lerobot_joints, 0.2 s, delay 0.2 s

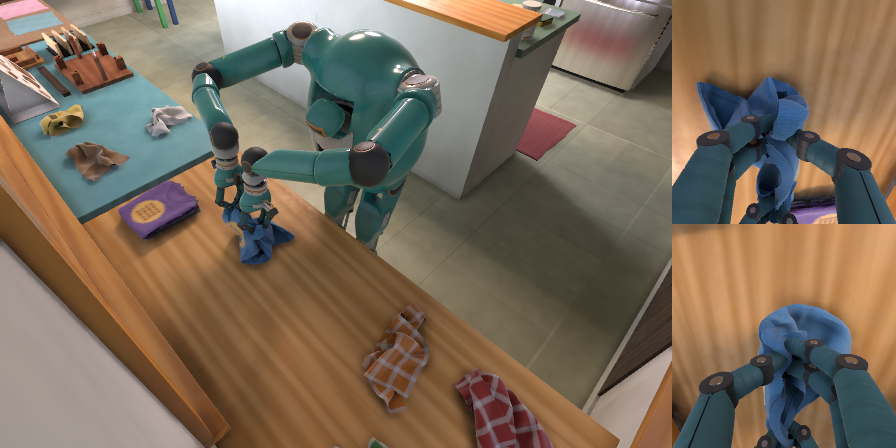R joints 80 39 -69 96 -106 83 69, 480 -51 904, 15 6 -99, -99 -5 -15, 0, tips 0 -6 142, 12 8 144, -12 7 144. L joints 94 43 -89 97 -96 68 76, 483 66 904, 16 -5 -99, 99 2 16, 1, tips 0 8 142, 12 -11 145, -12 -10 145. Torso joints 487. Base. Camera 827 775 1761, -46 -49 -74, -73 68 0
{"right_j1.pos": 80.2, "right_j2.pos": 38.8, "right_j3.pos": -69.5, "right_j4.pos": 95.9, "right_j5.pos": -106.0, "right_j6.pos": 83.2, "right_j7.pos": 69.4, "right_grip.pos": 0, "right_thumb_x.pos": 0.0, "right_thumb_y.pos": -5.7, "right_thumb_z.pos": 141.8, "right_index_x.pos": 11.5, "right_index_y.pos": 8.0, "right_index_z.pos": 144.3, "right_middle_x.pos": -11.5, "right_middle_y.pos": 7.3, "right_middle_z.pos": 144.3, "left_j1.pos": 94.0, "left_j2.pos": 43.5, "left_j3.pos": -89.2, "left_j4.pos": 97.1, "left_j5.pos": -95.6, "left_j6.pos": 68.3, "left_j7.pos": 76.0, "left_grip.pos": 1, "left_thumb_x.pos": 0.0, "left_thumb_y.pos": 7.8, "left_thumb_z.pos": 142.2, "left_index_x.pos": 11.5, "left_index_y.pos": -10.9, "left_index_z.pos": 144.7, "left_middle_x.pos": -11.5, "left_middle_y.pos": -10.1, "left_middle_z.pos": 144.7, "t1.pos": 486.7, "forward.pos": 0.0, "left.pos": 0.0, "turn_left.pos": 0.0}

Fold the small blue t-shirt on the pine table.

{"right_j1.pos": 78.9, "right_j2.pos": 36.2, "right_j3.pos": -71.0, "right_j4.pos": 89.8, "right_j5.pos": -110.0, "right_j6.pos": 78.9, "right_j7.pos": 66.4, "right_grip.pos": 0, "right_thumb_x.pos": 0.0, "right_thumb_y.pos": 14.6, "right_thumb_z.pos": 129.1, "right_index_x.pos": 11.5, "right_index_y.pos": -8.7, "right_index_z.pos": 135.7, "right_middle_x.pos": -11.5, "right_middle_y.pos": -10.3, "right_middle_z.pos": 135.4, "left_j1.pos": 91.6, "left_j2.pos": 41.4, "left_j3.pos": -90.2, "left_j4.pos": 91.6, "left_j5.pos": -99.1, "left_j6.pos": 65.2, "left_j7.pos": 73.4, "left_grip.pos": 0, "left_thumb_x.pos": 0.0, "left_thumb_y.pos": -13.4, "left_thumb_z.pos": 129.8, "left_index_x.pos": 11.5, "left_index_y.pos": 7.4, "left_index_z.pos": 136.5, "left_middle_x.pos": -11.5, "left_middle_y.pos": 8.1, "left_middle_z.pos": 135.7, "t1.pos": 486.7, "forward.pos": 0.0, "left.pos": 0.0, "turn_left.pos": 0.0}
